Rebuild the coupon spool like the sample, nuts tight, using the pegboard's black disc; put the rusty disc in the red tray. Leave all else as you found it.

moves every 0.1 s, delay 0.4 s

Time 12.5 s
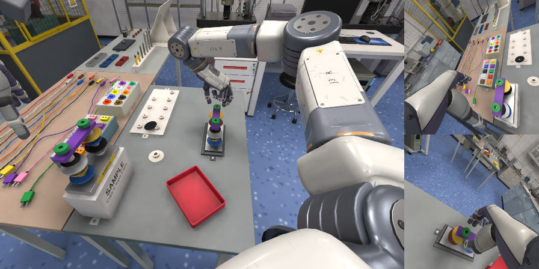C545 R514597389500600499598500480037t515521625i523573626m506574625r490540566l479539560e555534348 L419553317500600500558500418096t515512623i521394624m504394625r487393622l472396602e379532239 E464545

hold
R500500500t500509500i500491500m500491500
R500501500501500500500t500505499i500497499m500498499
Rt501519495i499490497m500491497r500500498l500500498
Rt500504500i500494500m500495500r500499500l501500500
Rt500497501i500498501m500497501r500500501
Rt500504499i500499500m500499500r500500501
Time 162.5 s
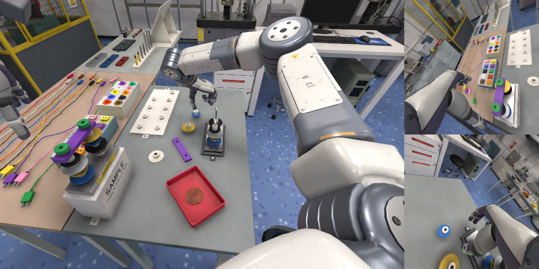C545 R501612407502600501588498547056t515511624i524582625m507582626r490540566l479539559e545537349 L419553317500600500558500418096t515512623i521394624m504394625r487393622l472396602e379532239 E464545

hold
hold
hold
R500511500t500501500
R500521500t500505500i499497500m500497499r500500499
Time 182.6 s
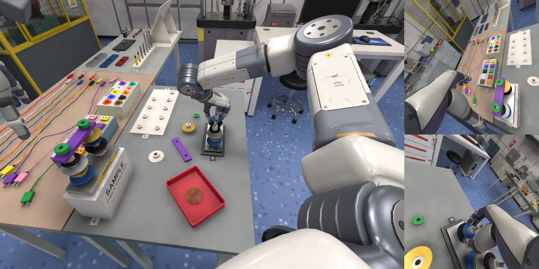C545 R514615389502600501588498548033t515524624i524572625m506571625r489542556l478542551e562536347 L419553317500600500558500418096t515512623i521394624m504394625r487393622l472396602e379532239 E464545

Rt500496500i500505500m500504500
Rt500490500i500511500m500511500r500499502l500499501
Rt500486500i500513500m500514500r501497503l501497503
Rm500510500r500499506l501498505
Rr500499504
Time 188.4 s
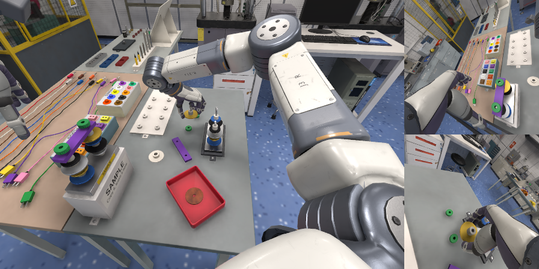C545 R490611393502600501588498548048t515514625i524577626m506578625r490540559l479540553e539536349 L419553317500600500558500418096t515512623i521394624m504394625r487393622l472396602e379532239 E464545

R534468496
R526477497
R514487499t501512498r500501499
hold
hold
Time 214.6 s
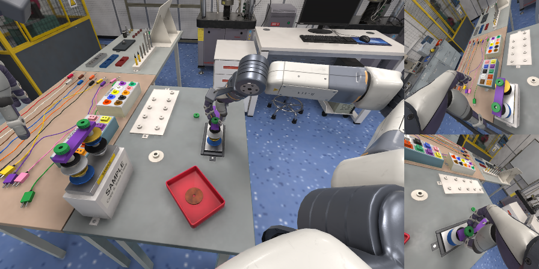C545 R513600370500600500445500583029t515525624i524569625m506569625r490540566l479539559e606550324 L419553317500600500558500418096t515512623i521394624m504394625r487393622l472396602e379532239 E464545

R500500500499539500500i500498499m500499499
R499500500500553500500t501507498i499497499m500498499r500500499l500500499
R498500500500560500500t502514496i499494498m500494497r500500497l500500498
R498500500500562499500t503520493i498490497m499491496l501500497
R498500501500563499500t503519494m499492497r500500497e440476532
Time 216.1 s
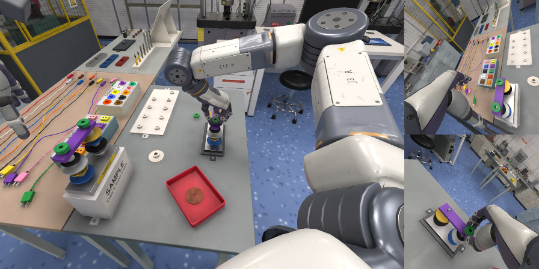C544 R512600370500600500600500507018t514530624i523563625m505563624r491540559l479540553e562532346 L419552317500600500558500418096t515512623i521394624m504394625r487393622l472396602e379532239 E464545

R501499501500564501500
R501500501500564501500i499490497r500502499l500501499
R502500501499564501500
R502499501500563501500
R502499501500563500500
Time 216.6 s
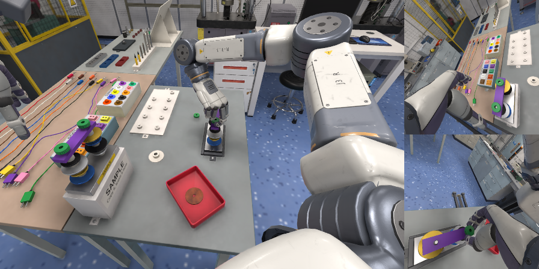C544 R512600370500600501557500418018t514531624i523564625m505563624r490542556l478541551e561535347 L419553317500600500558500418096t515512623i521394624m504394625r487393622l472396602e379532239 E464545

R502499500500564500500
R502500500500564501500
R501500500500563502500
R501499500500546502500
R500499500500524502500
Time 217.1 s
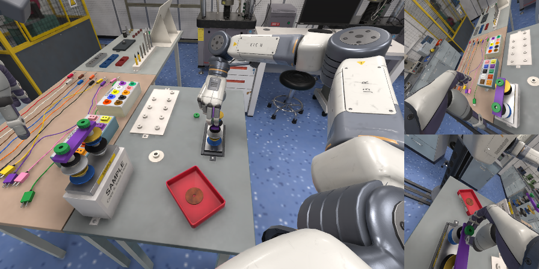C545 R513600370501600501457501410018t514531624i524564625m505563624r490543555l478542550e579540342 L419553317500600500558500418096t515512623i521394624m504394625r487393622l472396602e379532239 E464545

hold
hold
hold
R500499500500497500500t501512497i499493498m500495498
R500498500500491500500t500503500i500498500m500499500
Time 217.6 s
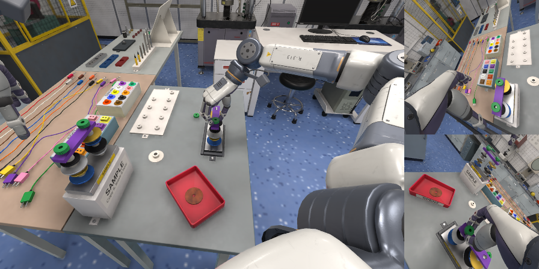C544 R513600370500600500404500470017t514531624i524564625m505563624r490543555l478542550e598545331 L419553317500600500558500418096t515512623i521394624m504394625r487393622l472396602e379532239 E464545

R500498500500472499500t500498500i500501500m500502500
R500498500500453499500t500497500i500503500m500504500
R499499501500442500500t500496499i500503499
R499500501500439500500t500497500
R499501500500438500500i500501500m500501500
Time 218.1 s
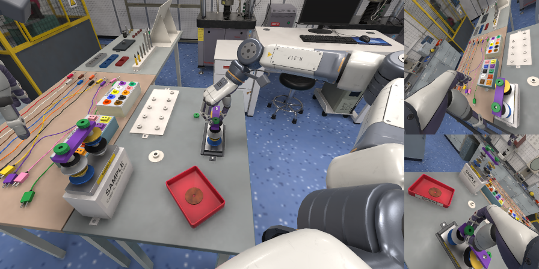C545 R513600370500600500405500467019t515530624i524564625m505563625r490543555l478542550e598545331 L419553317500600500558500418096t515512623i521394624m504394625r487393622l472396602e379532239 E464545

R499500500500438500500e451491519
R499500500500438499500m500501500r500499502l500499501
R500500500500438499500t500499500m500502500r500498506l501498505
R500501499500438499500m501502500r500498504l500498504
R499500500500438499500l501497504e478484501
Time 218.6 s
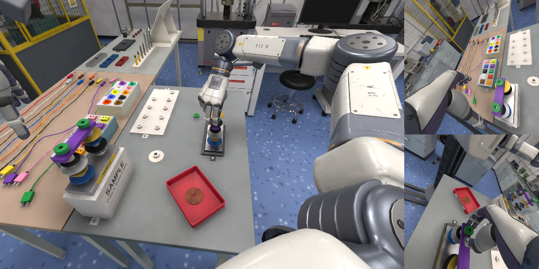C545 R513600370500600501467500406027t514526624i524568625m505567625r490543555l478542550e577541343 L419553317500600500558500418096t515512623i521394624m504394625r487393622l472396602e379532239 E464545

R500500500501438500500i500501500r500498504l500499504e484480499
R500499500501438500500t501500500
R500500499500438500500l500501503
R500500499500438499500r500500502l501500502e512490495
R500500500500439499500
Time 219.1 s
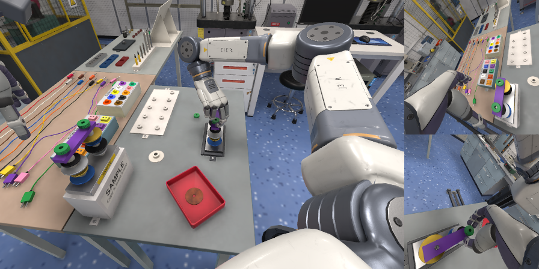C545 R512600370499600500555500417029t514525624i524569625m506569625r490541560l478540555e561537347 L419553317500600500558500418096t515512623i521394624m504394625r487393622l472396602e379532239 E464545

R500500499500439500500r500500502
R500500499500439500500r500501501
R501500499500438500500
R501500500500438500500
R501500499500439500500
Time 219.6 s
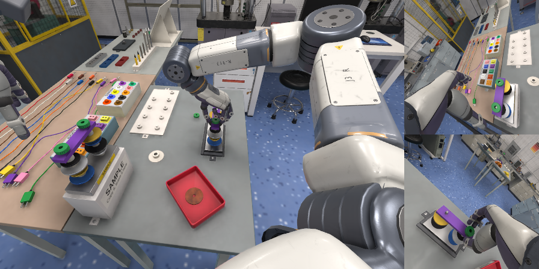C545 R512600370500600500599500516029t515525624i524569625m506569625r490540565l479539559e563531345 L419553317500600500558500418096t515512623i521394624m504394625r487393622l472396602e379532239 E464545

R501500500500439500500
R501500500500438500500
R501500501500441501500
R501501501500444501500
R501501501501461501500
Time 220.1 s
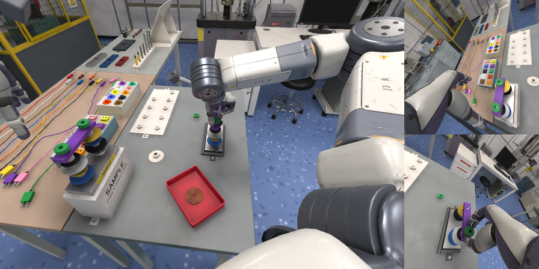C545 R512600370500600499538501593029t515525624i524570625m506569625r490540566l479539560e584535338 L419553317500600500558500418096t515512623i521394624m504394625r487393622l472396602e379532239 E464545

R501500501501481501500
R500500501500495501500
hold
hold
Rt500504500i500495500m500496500
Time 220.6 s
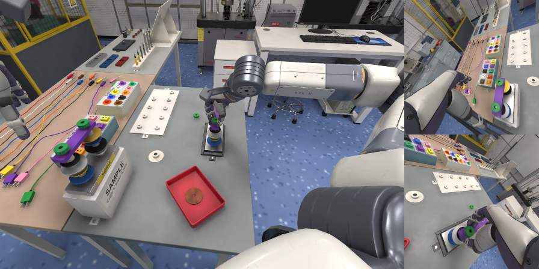C545 R512600369501600500449500586029t515525624i524570625m506569625r490540566l479539560e605549325 L419553317500600500558500418096t515512623i521394624m504394625r487393622l472396602e379532239 E464545

R501501500499504500500
R501501500499520500500i500495500m500496500
R500501500500539500500t500499500i500496500m500496500e478491520
R498500500500553500500t500504499i499498499m500499499
R498501500500559500500t501512497i499495498m500496498r500500498l500500498
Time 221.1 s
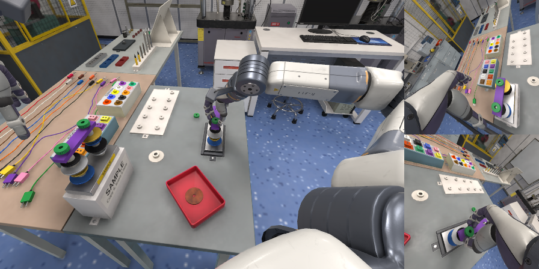C545 R513600370500600500445500584028t515525624i524569625m506568625r490540566l479539560e606550324 L419553317500600500558500418096t515512623i521394624m504394625r487393622l472396602e379532239 E464545

R499500500500562500500t502519495i498492497m499493497r500500497e445475535
R499500500500563499500m499492497l501500497
R500499501500563499500i499492498m499491497r500500497e442479526
R500500501500563499500t502517495i499491498r500500497l501501497e445482520
R500500501500564499500m500491497e449481514
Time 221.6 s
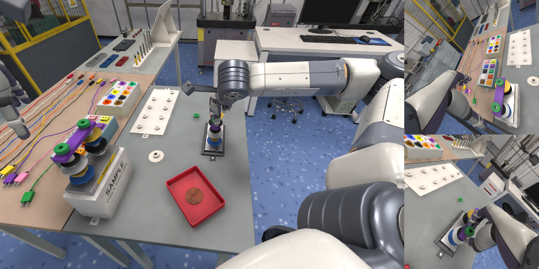C545 R513601369499600499504501600020t515529624i524563625m506565624r490540565l479539559e595545333 L419553317500600500558500418096t515512623i521394624m504394625r487393622l472396602e379532239 E464545

R500500500499563499500r500500497l500500498e456482509
R500500501499563500500l500500498e465488506
R500500501499563500500r499501497l500500498
R500500501500563500500e486505504
R500500500500562500500
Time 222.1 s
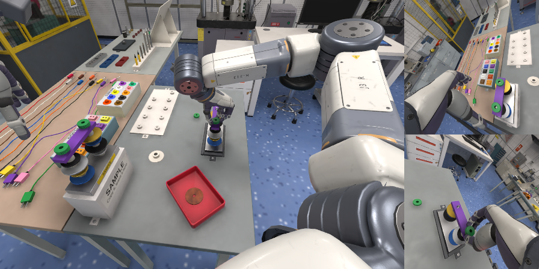C545 R512601370499600501583501555017t515530624i524562625m506564624r491540561l479539555e569535345 L419553317500600500558500418096t515512623i521394624m504394625r487393622l472396602e379532239 E464545

R500500500500562500500t501516495r500501499l500501499
R500500500500562500500e512509500
R500500501500562500500
R500500500500562500500r500501499l500501499
R501500500500562501500
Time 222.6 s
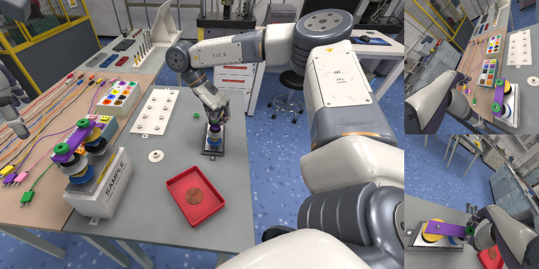C545 R512600370500600501584500446017t515531624i524563625m506564625r490541558l479540553e559534347 L419552317500600500558500418096t515512623i521394624m504394625r487393622l472396602e379532239 E464545

R501500500500562501500r500501499
R501500500500562500500t500510497i499494498m500493498
R500500500500562500500t501512497i499493498
R500500500500563500500t501514496i499492498m500491497
R501500500501562500500t501516495i498491497m500490496
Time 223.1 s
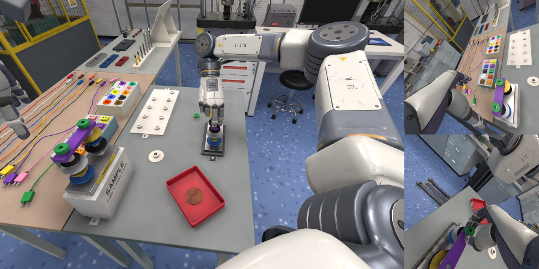C544 R512600370501600500507500400017t515531624i524563625m506564625r490542556l478541551e570538345 L419553317500600500558500418096t515512623i521394624m504394625r487393622l472396602e379532239 E464545

R501500500501546501500
R500500501501523501500
hold
hold
R500500501
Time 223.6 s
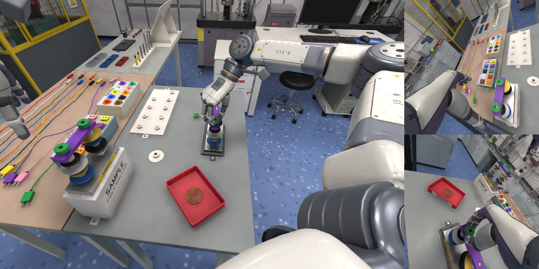C544 R513600370501600499412501453018t515531624i524563625m506564625r490543556l478542551e594544334 L419553317500600500558500418096t515512623i521394624m504394625r487393622l472396602e379532239 E464545

R500500501501498500500t501511497i499494498m499494498
R500499501500496500500t500503500i500499500m500499500e497496502
R500499501500487499500t500498500i500502500m500502500e490492507
R500499501501468499500t500497500i500503500m500504500
R500499501501449499500t499496500i500503500m500504500
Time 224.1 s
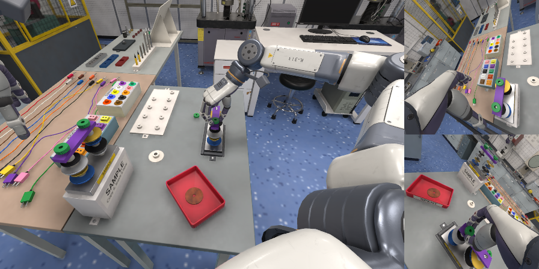C544 R513600370500600499404500472018t515530624i524562625m507564625r490543556l478542551e599546330 L419553317500600500558500418096t515512623i521394624m504394625r487393622l472396602e379532239 E464545

R499499501500439500500m500503500
R499500500500437500500i500501500m500501500e447487527
R499500500500438500500
R500500499500438499500i500501500r500499502l500499501
R500500499500437499500t500499500r500497503l501497503
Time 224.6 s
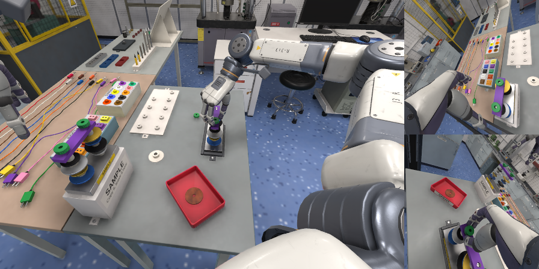C544 R513600370500600500420501440025t515527624i524567626m506568625r490543556l478542551e591542336 L419552317500600500558500418096t515512623i521394624m504394625r487393622l472396602e379532239 E464545

R499500500500438499500i500501500r500498506l501498505e463492509
R499500500500438499500r500499504
R500500500501438499500r500500503l500500502
R500500499501438499500i500501500r500500502l500500502
R500500499501438499500r500500502e497489498
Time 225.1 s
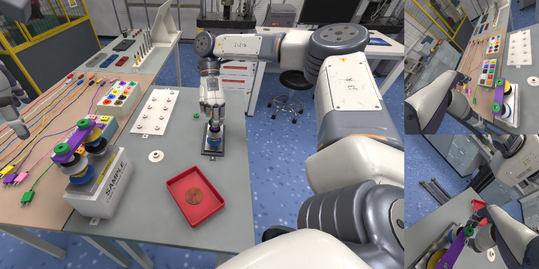C545 R512600370499600500521501402028t515525624i524568626m506569625r490540558l479539553e568538346 L419553317500600500558500418096t515512623i521394624m504394625r487393622l472396602e379532239 E464545

R500500499500438499500r500500502
R500500500500439499500r500500502l500500502
R500500500500439500500r500500502
R500500499500439500500e529495491
R501500499500438500500r500500501l501500501
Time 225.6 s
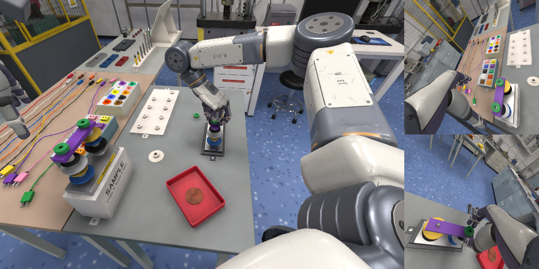C545 R512600370499600501591501459029t515525624i524569626m506569625r490540563l478539557e560535347 L419553317500600500558500418096t515512623i521394624m504394625r487393622l472396602e379532239 E464545

R501500499500438500500
R501500499500438500500
R500500500500438500500
R501500500500439500500
R501500500500439500500
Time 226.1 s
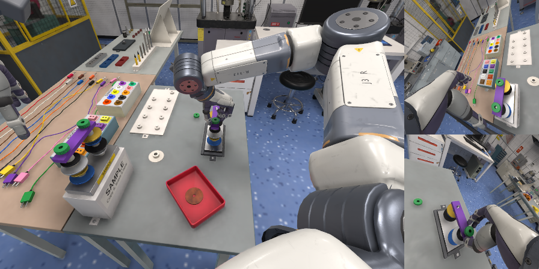C545 R512600370499600500576501565029t515525624i524569626m506569625r490540566l479539559e571532344 L419553317500600500558500418096t515512623i521394624m504394625r487393622l472396602e379532239 E464545

R502500500501442501500
R501500501501446501500
R501500502501464501500
hold
hold
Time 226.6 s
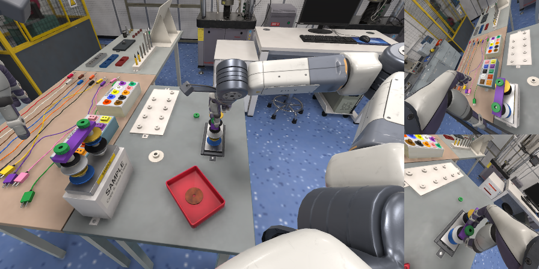C545 R512600369501600499494501600029t515525624i524569626m506569625r490540566l479539559e596542332 L419553317500600500558500418096t515512623i521394624m504394625r487393622l472396602e379532239 E464545

hold
hold
R501501501499500500500t500505500i500494500m500495500
R500501501499503500500
R500501500499520500500t500505500i500494500m500495500
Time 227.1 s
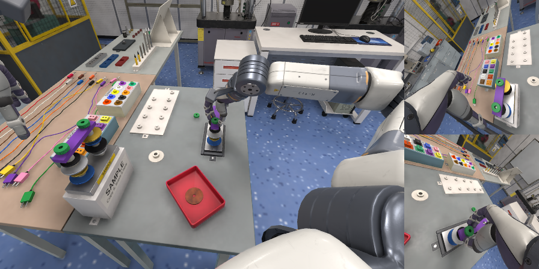C545 R513600369500600500445500584029t515525624i524569626m506569625r490540566l479539559e606550324 L419553317500600500558500418096t515512623i521394624m504394625r487393622l472396602e379532239 E464545

R499500499500539500500i499498499m500499499e479491520
R499500500500553500500t502509497i499495498m500496498r500500498l500500499
R498501500500560500500t503516495i498491497m499493497r500500497l500500497
R498500500500563500500t503519494i498490497m499491497e444476536
R498499501500563499500i498489497r500500497l501500497
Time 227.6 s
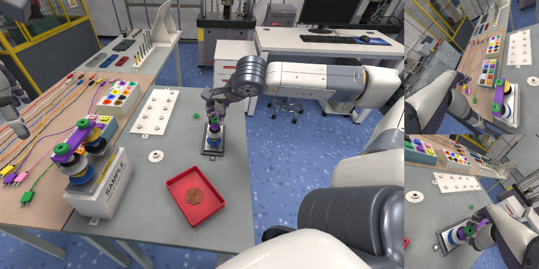C545 R513600369500600499459501591021t514529625i524565626m506565626r490540566l479539559e605549325 L419553317500600500558500418096t515512623i521394624m504394625r487393622l472396602e379532239 E464545

R499499501500563499500r500500497l501501497e443481526
R499500501500563499500e445482520
R499500501500563499500t504519494i499490497r500500497l500500498e451476513
R499499501500563499500l500500498e457478508
R499499502500564500500r499501497l500500498
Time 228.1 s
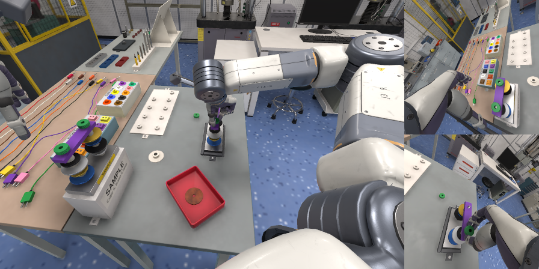C544 R512601369499600499553501585018t514530624i523564625m506563624r491540562l479539556e584541340 L419553317500600500558500418096t515512623i521394624m504394625r487393622l472396602e379532239 E464545

R500500502499564500500e477502506
R500500502499563500500
R500499502499563500500t504517494r500501499l500501499
R501500502500563501500e504507501
R501500502500563501500
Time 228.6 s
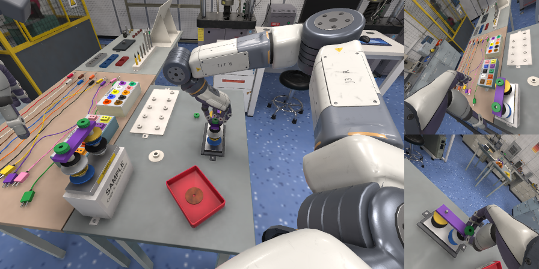C544 R512600370500600501600500496017t514531624i524564625m506563625r490540558l479540552e563533346 L419552317500600500558500418096t515512623i521394624m504394625r487393622l472396602e379532239 E464545

R501499501500563501500r500501499l500501499
R501500501500564501500
R502500501500564501500t503518494r500501499
R502499501500564501500
R502499501500563501500
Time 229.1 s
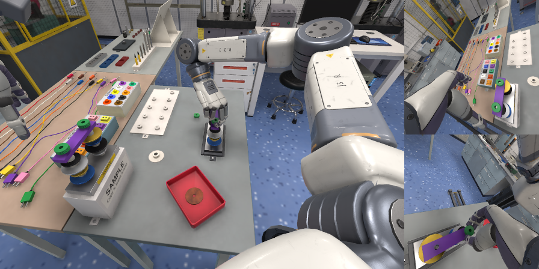C544 R512601370501600501548500412017t514531624i524564625m506563625r490541557l478541551e561537347 L419553317500600500558500418096t515512623i521394624m504394625r487393622l472396602e379532239 E464545

R502499500500563501500
R502500500500563501500
R501499500501563502500
R501499500501547502500
R500499499501524502500
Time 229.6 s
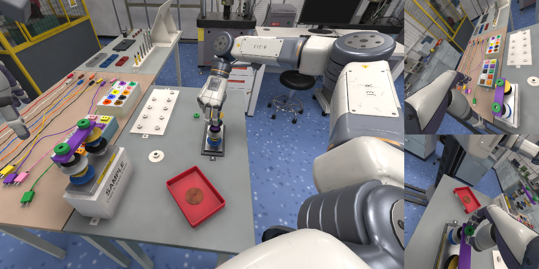C545 R513601370502600500457501410017t514531624i524564625m506563625r490542556l478542551e579541342 L419553317500600500558500418096t515512623i521394624m504394625r487393622l472396602e379532239 E464545

hold
R499499500500501501500
hold
hold
R500498500500497500500t502512497i499493498m500496498
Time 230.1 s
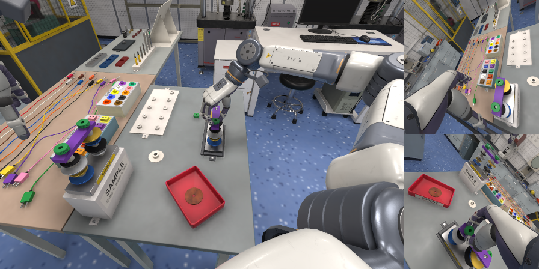C544 R513601370501600500404501471017t514531624i524564625m506563625r490542556l478542551e598546331 L419553317500600500558500418096t515512623i521394624m504394625r487393622l472396602e379532239 E464545

R500498500500492500500t501503500i500498500m500499500e494494504
R499498500501475500500t500498500i500501500m500501500
R500497500501457500500t500497500i500503500m500504500
R499498501500446500500t500496500i500504500m500504500
R499499501499443500500t500497500m500503500
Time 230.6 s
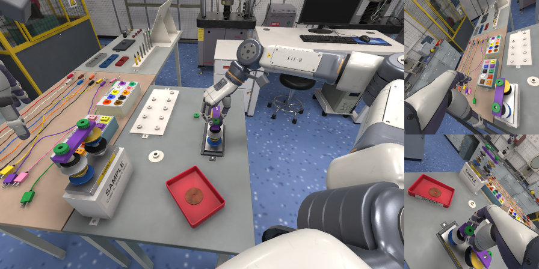C545 R513601370501600499405501469018t514530624i524564625m506563625r490542556l478542551e598546331 L419553317500600500558500418096t515512623i521394624m504394625r487393622l472396602e379532239 E464545

R499500501499443500500e451490523
R499500500500443500500m500501500r500498503l500499501
R499500500500443500500t501499500m500502500r500498506l501498505
R499500500500443500500m501502500r500499505l500499504
R500500500500443499500r500500503l501499506e469492507
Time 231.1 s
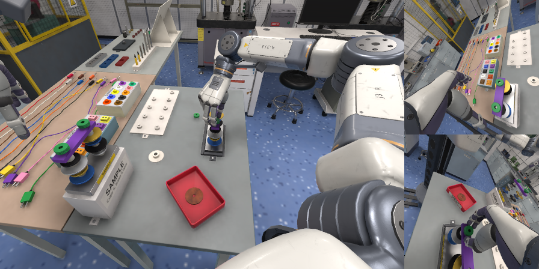C545 R513600370501600500443501418027t514526624i524568626m506567625r490542556l478542551e583542340 L419553317500600500558500418096t515512623i521394624m504394625r487393622l472396602e379532239 E464545

R500501500501443499500r500500502
R499500500501443500500r500500502l501499504e481488502
R499500500500443500500r500500502l500500502e486483499
R500499500500443500500r500500502
R500500499500443499500r500500502
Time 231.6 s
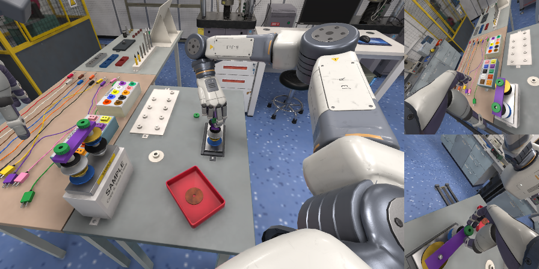C545 R512600370500600500543500410029t515525624i524569626m506569625r490541561l479540557e564539347 L419553317500600500558500418096t515512623i521394624m504394625r487393622l472396602e379532239 E464545

R500500499500444500500r500500502e511490495
R500500499500443500500
R501500499500443500500
R500500499500443500500
R500500500500444500500
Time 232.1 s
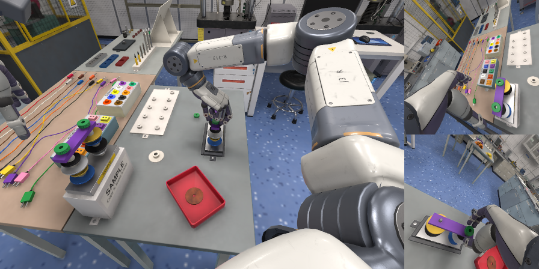C544 R512600370500600501596500473029t515525624i524569626m507569625r490540565l479539559e560533347 L419553317500600500558500418096t515512623i521394624m504394625r487393622l472396602e379532239 E464545

R501501500500447500500
R501501499500464500500
R500500499501484500500
R499500500
hold
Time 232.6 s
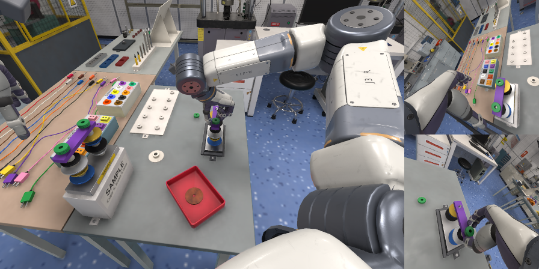C544 R512600370499600500578501562029t515525624i524569626m507569625r490540566l479539559e572531343 L419553317500600500558500418096t515512623i521394624m504394625r487393622l472396602e379532239 E464545

hold
R501501500t500504500i500493499m500496500
R501501500499504499500
R500501500499522499500t500504500m500496500
R499500501500542500500t500503500i499500500m500496500
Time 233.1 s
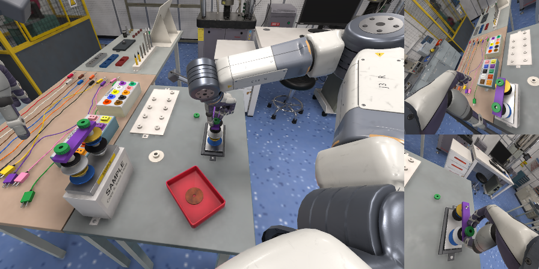C545 R512600369499600500554500584029t515525624i524569626m507569625r490540566l479539559e580533340 L419553317500600500558500418096t515512623i521394624m504394625r487393622l472396602e379532239 E464545

R499500501500555500500t500499500m500499500e461496513
R499500501500559500500t501506499i499497499m500497499r500500499
R500500500500559500500t502514496i499493498m499494497r500500497l500500497
R500500500500559500500t502519494i499490497m499491496l501500497e477505507
R500500500500558500500m499491496r500500497
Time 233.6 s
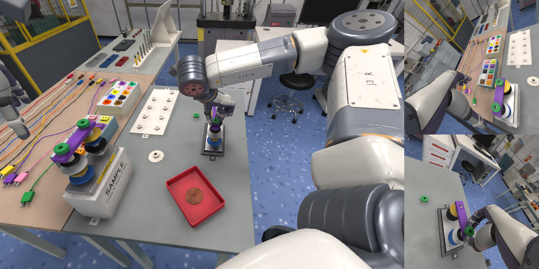C545 R512600370499600500580500559021t514528624i524563625m507565625r490540566l479539559e573532343 L419553317500600500558500418096t515512623i521394624m504394625r487393622l472396602e379532239 E464545

R499500500500559500500i498490498m500490497r500500497l501501498
R500500500500559500500i498490497l500500498
R500500500500559500500r499500497l500500498e506506500
R500500501500558500500r499500497l500500498
R500500501500558501500
